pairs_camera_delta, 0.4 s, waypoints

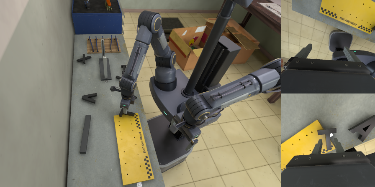R -87 93 1036, -10 65 75, 22 -72 66, 40. L 177 193 761, -11 65 75, -46 -71 54, 110. Base. Camera 919, 11 -65 -75

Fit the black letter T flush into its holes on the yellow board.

R: position x=-2 y=+11 z=+15 rotation rx=-12.0 ry=+0.6 rz=-1.3 | L: position x=+0 y=+0 z=+0 rotation rx=-0.1 ry=+0.0 rz=+0.0 | base forward=+0 left=+0 turn_left=+0.0
